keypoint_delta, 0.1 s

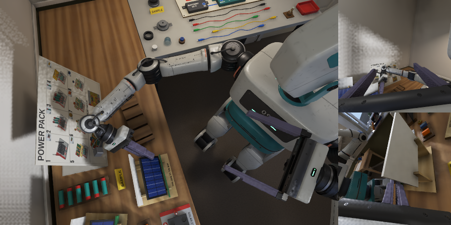R -67 791 146, 77 55 -32, -62 77 -16, 7. L 173 458 120, -89 2 45, 43 -23 87, 128. Base. Camera 895, 1 92 39, 100 -1 0

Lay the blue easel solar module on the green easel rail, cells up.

R501499500495506499504495501 L500500500 B500500500
